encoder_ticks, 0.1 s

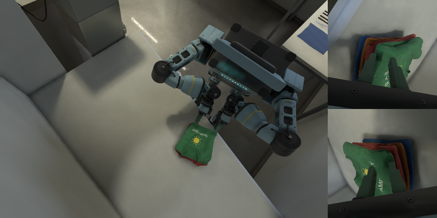R joints 127 22 -101 138 45 -95 19, 434 -44 110, 67 9 -73, -73 -10 -68, 25. L joints 136 18 -108 141 55 -99 43, 408 79 108, 66 8 -75, 74 11 67, 25. Torso joints 315. Base. Camera 885 -76 1117, -36 -16 -92, -57 82 8
3490,2300,900,3614,2557,967,2267,25,3598,2247,815,3652,2674,924,2532,25,315,0,0,2048

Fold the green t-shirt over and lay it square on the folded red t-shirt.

3503,2310,959,3604,2690,976,2233,25,3605,2274,878,3646,2783,956,2489,25,315,0,0,2048
